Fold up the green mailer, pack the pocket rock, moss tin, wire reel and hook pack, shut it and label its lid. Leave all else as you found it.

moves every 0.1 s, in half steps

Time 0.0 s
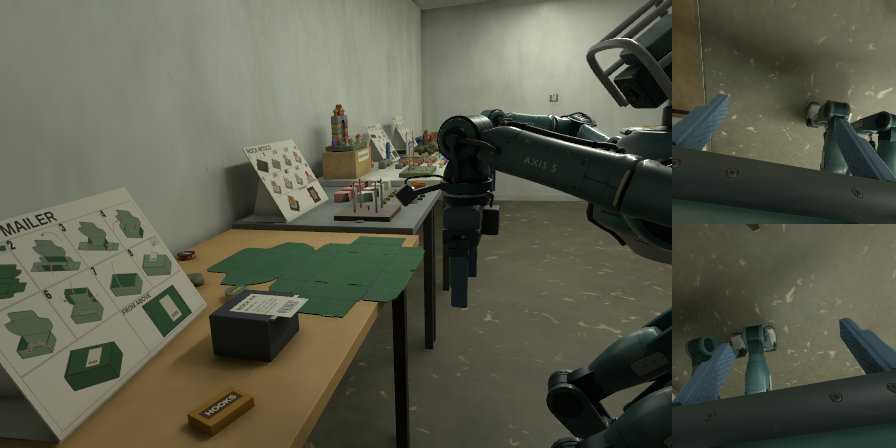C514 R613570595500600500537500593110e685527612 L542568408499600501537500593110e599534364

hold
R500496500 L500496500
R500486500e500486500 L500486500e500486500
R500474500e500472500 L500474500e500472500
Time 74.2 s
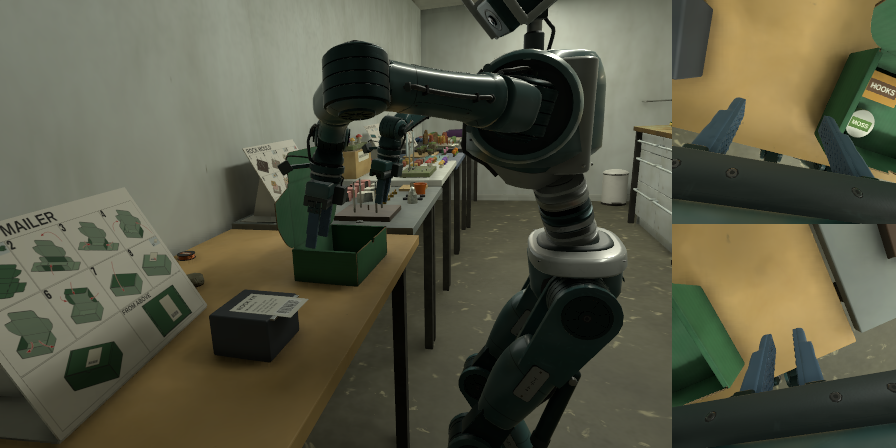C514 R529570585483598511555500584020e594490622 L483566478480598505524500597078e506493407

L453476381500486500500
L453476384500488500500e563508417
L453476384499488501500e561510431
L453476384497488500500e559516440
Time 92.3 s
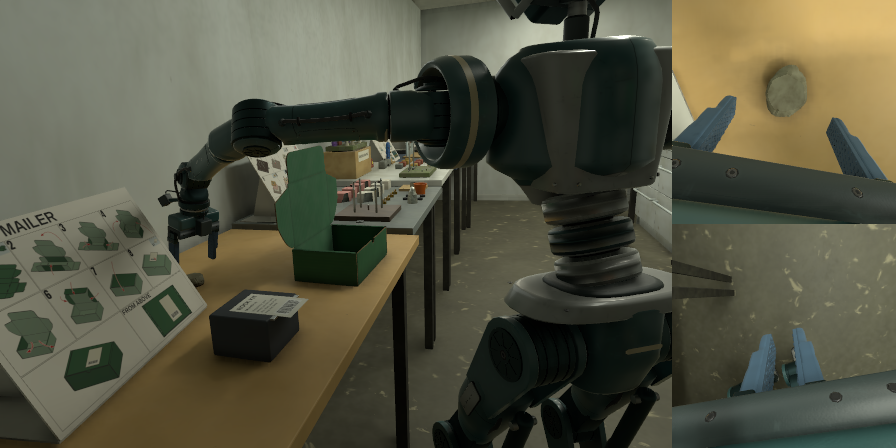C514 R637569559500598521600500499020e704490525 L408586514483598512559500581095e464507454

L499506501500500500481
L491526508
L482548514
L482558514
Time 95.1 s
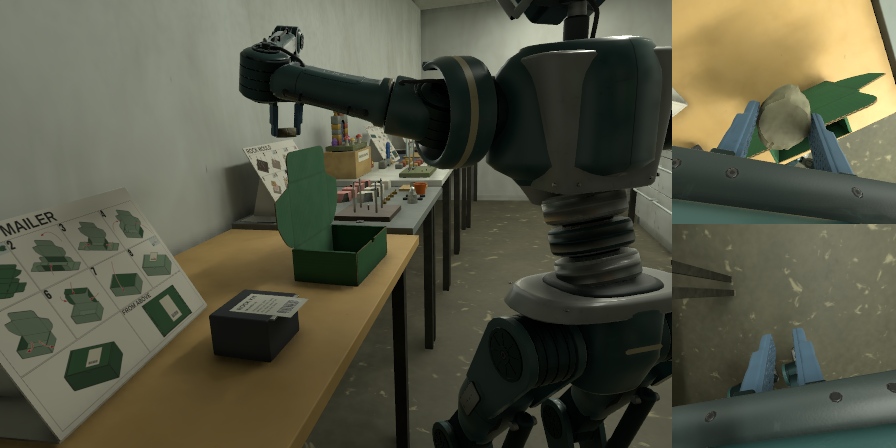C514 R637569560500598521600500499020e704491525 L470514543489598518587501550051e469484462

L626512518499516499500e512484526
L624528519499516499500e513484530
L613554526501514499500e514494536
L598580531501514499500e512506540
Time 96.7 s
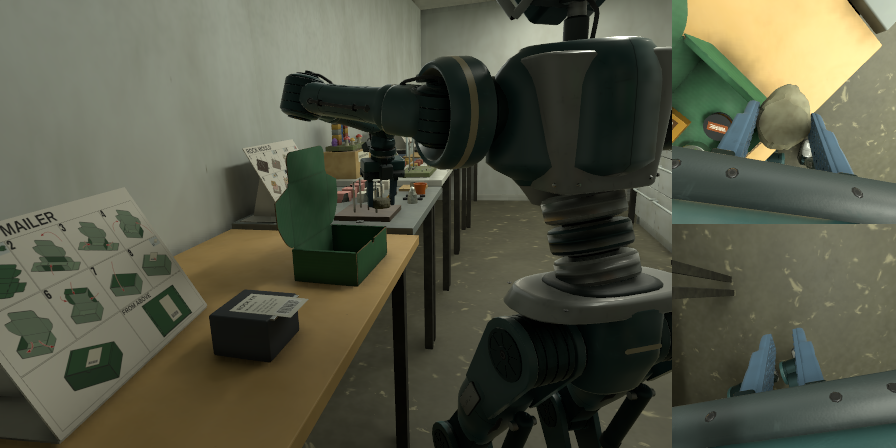C514 R637570560500598521600500499020e704491525 L527566563496598521598500520051e483494495

L499498501
hold
B501499502
B502497508
B504493518
B506488529
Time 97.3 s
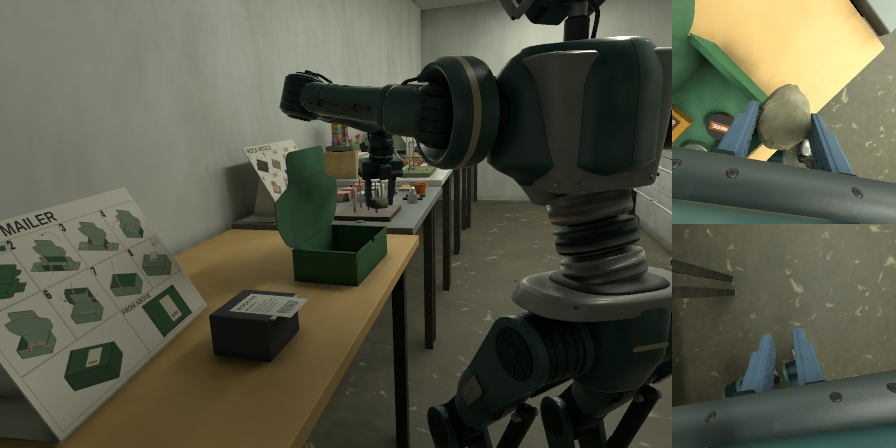C514 R635569561500598521600500502020e703491529 L525566562495598521597500522051e483494493

B508484538
B510481546
B512478554
B514475562
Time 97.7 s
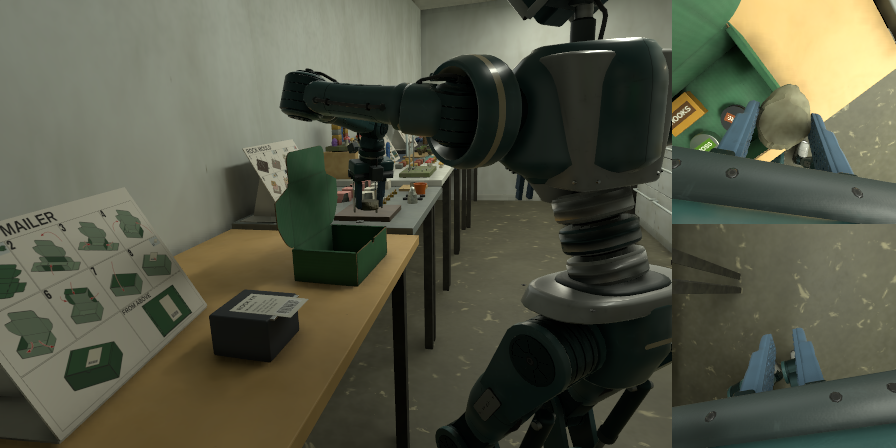C514 R626569571497598520599500515020e698491547 L517566557493598520594500535051e484494483

B515472569
B516470573
B517468578
B519467581
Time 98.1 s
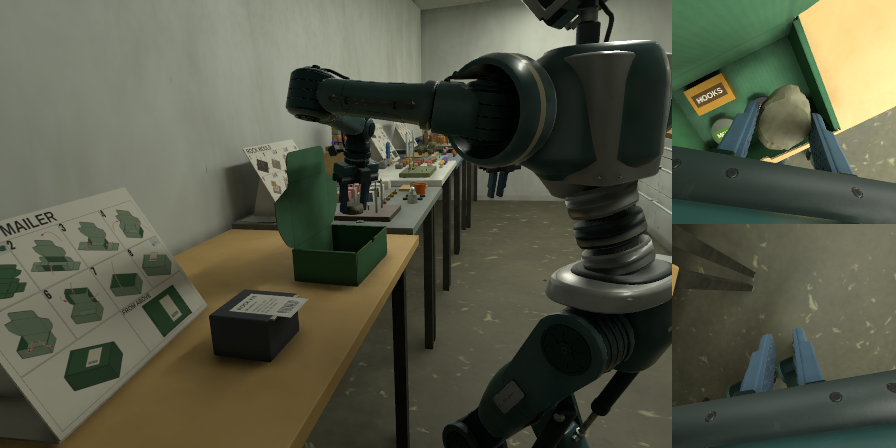C514 R609569583493598519593500536020e684491575 L505566546489598518584500554051e489494467

B519467583
B519467582
B519467584
B519468580
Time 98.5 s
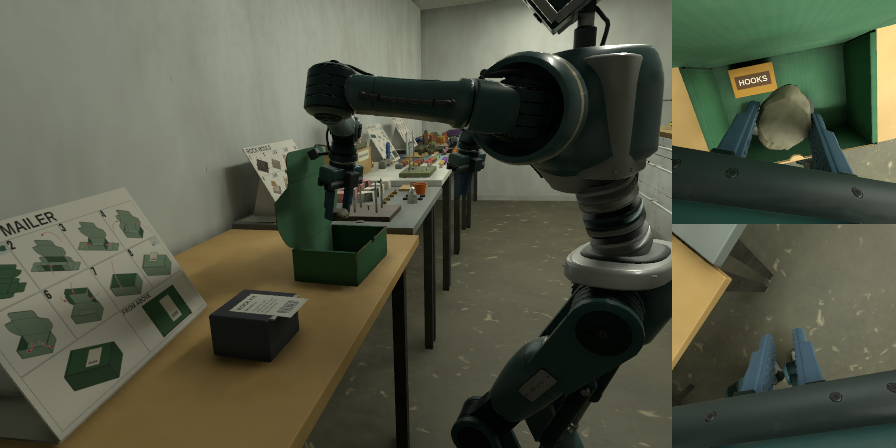C514 R587569593488598517582500557020e661491603 L495566531484598515568500573051e499494450

B518469578
B517470573
B515472568
B514475563
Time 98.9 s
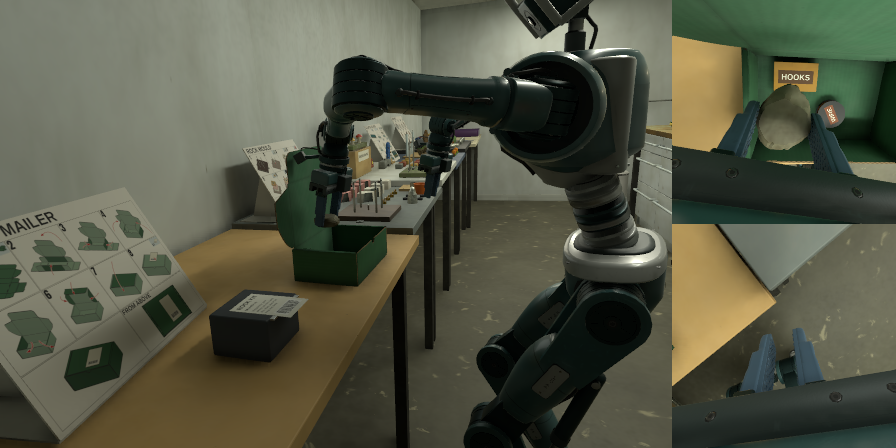C514 R565570596485598514567500574020e635491623 L489566517482598511551500586051e510494438

B512478556
B510480548
B508484539
B506488530
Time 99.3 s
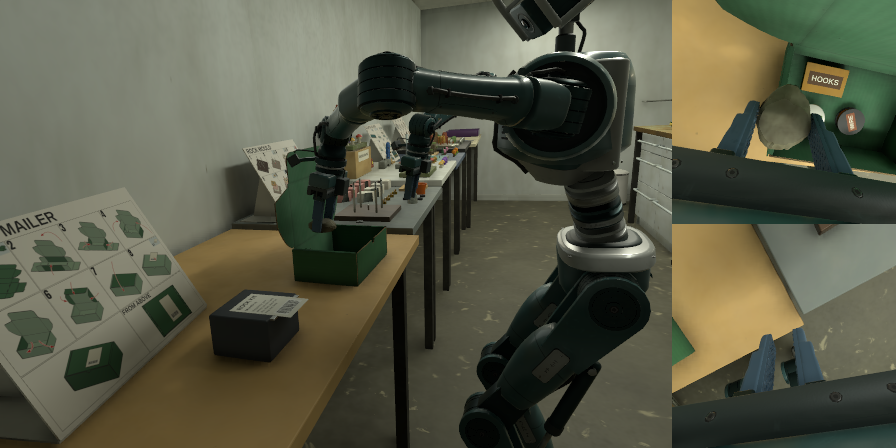C514 R551570596483598511556500583020e616491633 L487566506480598508538500593051e519494432

B504492521
B502495511
hold
hold
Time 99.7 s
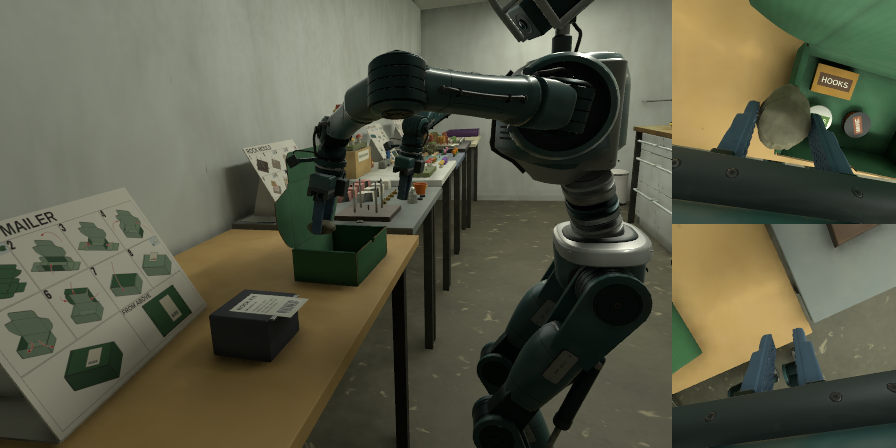C514 R547570595482598511553500585020e611491635 L486566503480598507534500594051e522494430

hold
hold
hold
L519502533
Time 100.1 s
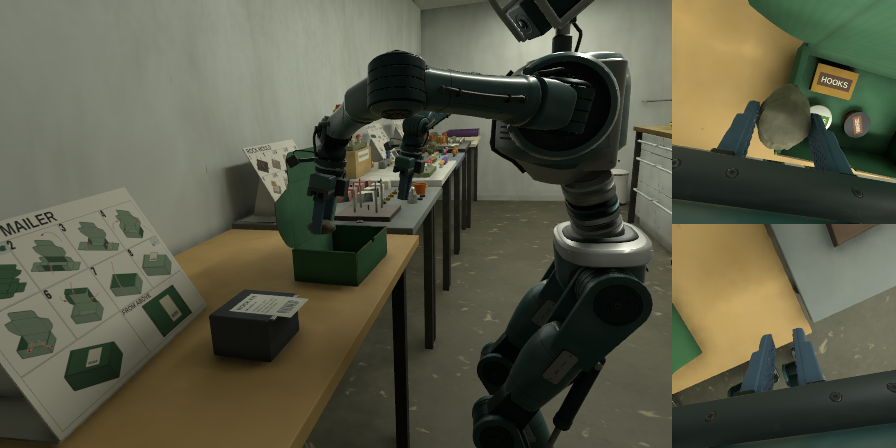C514 R547570595482598511553500585020e611491635 L486566503480598507534500594051e522494430

L538504566
L554500596500502500500
L555494610500502500500e485492596
L548494620500502500500e490490611
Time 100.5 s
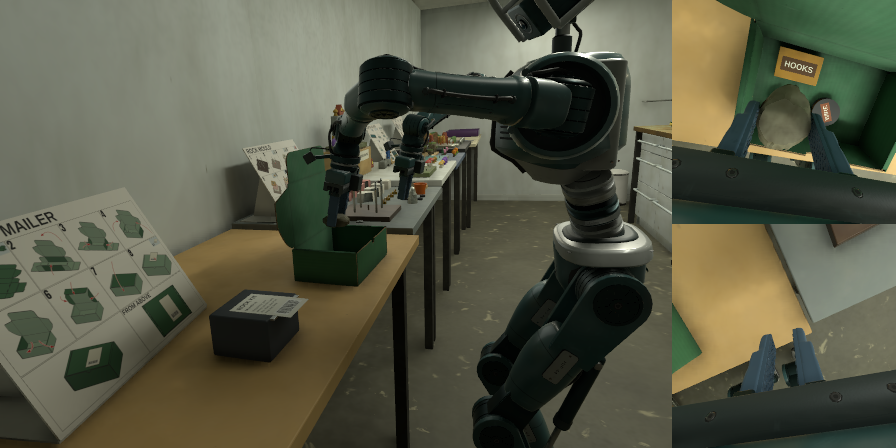C514 R547569595482598511553500585020e611491635 L496566521480598507535500594051e519493445

L534498621500502500500e497500615
L504522616500502500500e503524615
L478550606e508546614
L471582575501502501500e511560582
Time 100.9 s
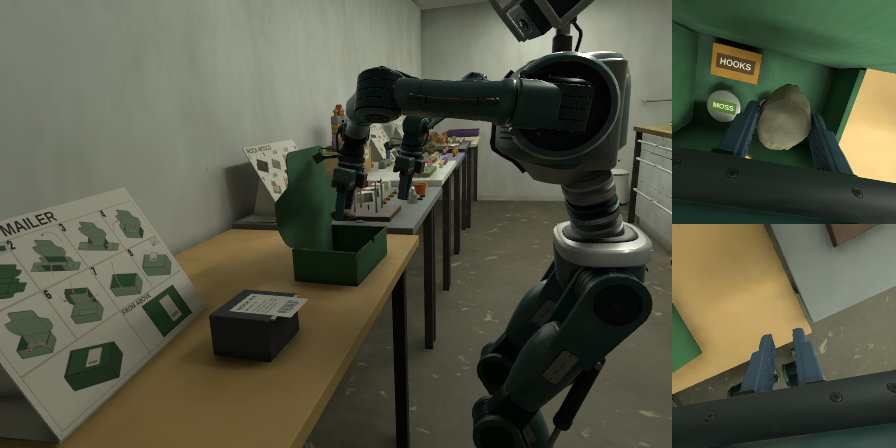C514 R547569595482598511553500585020e611491635 L498570546481598507536501593051e519498470

L478602540501502501500e507564552
L488604513
L496592502
L500572497
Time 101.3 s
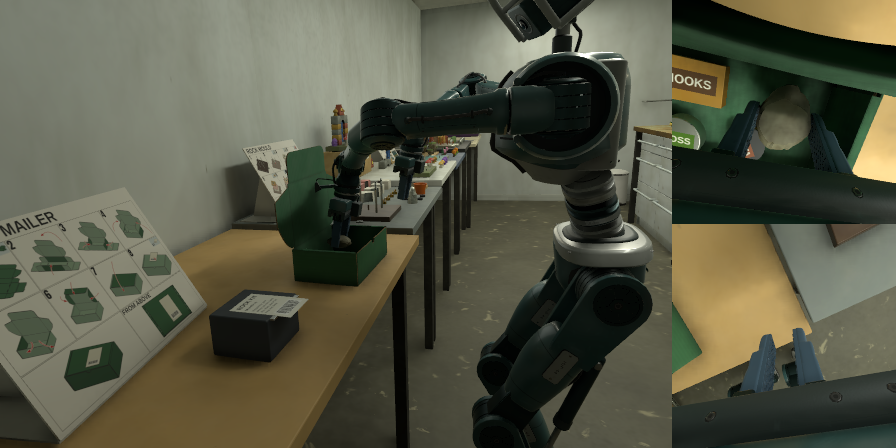C514 R547569595482598511553500585020e611491635 L496591551481598507536500593051e521511478

L500546497
L499524499
L499512499500500500511
hold
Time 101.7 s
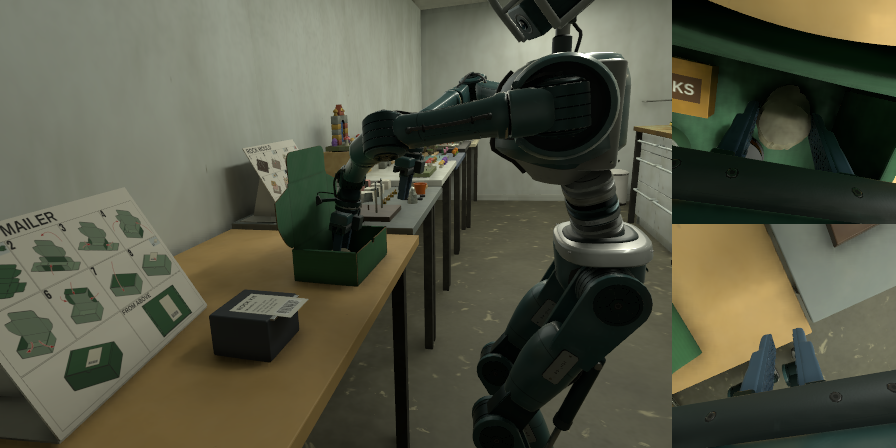C514 R547569595482598511553500585020e611491635 L496598551481598507536500593051e522515479

hold
L500500500
hold
hold
R469492483502484513535 L500464500
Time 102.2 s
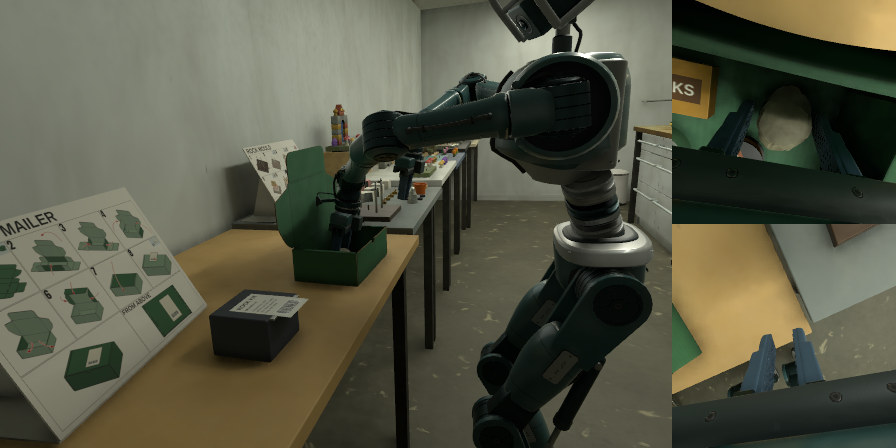C514 R547570595482598511553500585020e611491635 L496598551481598507536500593062e522515479

R436486467505466528500 L500428500e492454485
R411480453510452541500 L497396495501502501500e489432479
R398476447510446546500 L495390482502504504493
R392474441510442549500 L483410447508514512500
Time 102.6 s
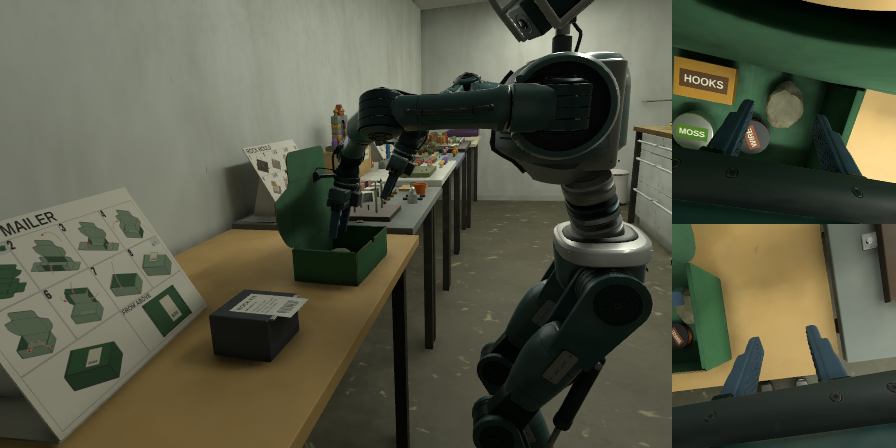C514 R530566587455589506523505597050e605491633 L495579549479597509538500593060e520503474

R395474444509444548500 L472444408515524519500
R409476452508452542500 L463462385521528524500e494466337
R433482464506464532500 L465470383520530526500
R465490482503480518500 L468470386520530526500
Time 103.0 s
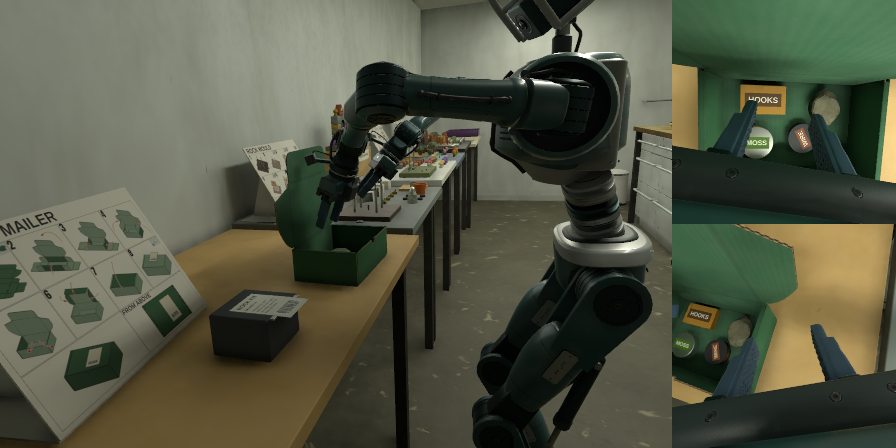C514 R511561577432573491488501599055e599494631 L488568528466590526555496584055e519496443

R487498494 L466470384520530526500
L465470383521530527500e564510346
R500500500 L465472386520530526500e575514361
L470476407515524522500e569514395
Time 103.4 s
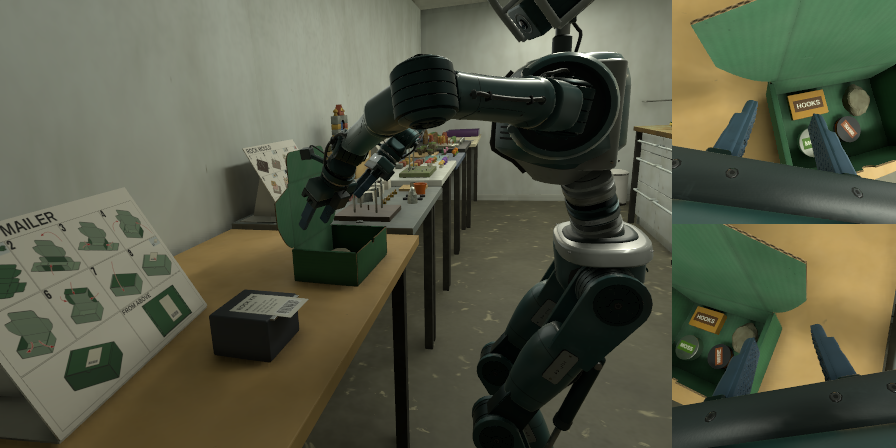C514 R509561576430571489485500599055e598495631 L481562504458577547573498569055e531498411

L476482431512518516500e555508429
L486490464508510509500
hold
hold
